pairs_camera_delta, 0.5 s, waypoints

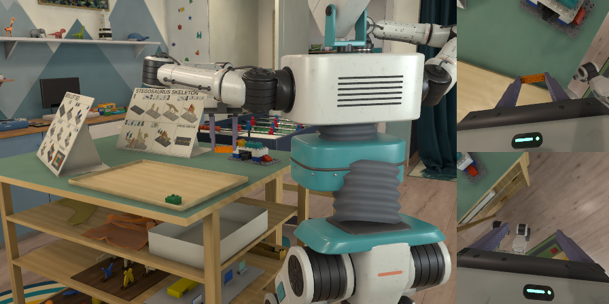R 458 -169 1478, 2 98 22, 98 -6 18, 128. L -15 -19 1487, 1 98 21, 99 1 -10, 62. Base. Camera 394, -2 -98 -22

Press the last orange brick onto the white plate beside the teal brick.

R: position x=+0 y=+0 z=+0 rotation rx=+0.0 ry=+0.0 rz=+0.1 | L: position x=+90 y=-39 z=+83 rotation rx=-0.1 ry=-37.7 rz=-8.3 grip=-11 | base forward=+0 left=+0 turn_left=+0.0
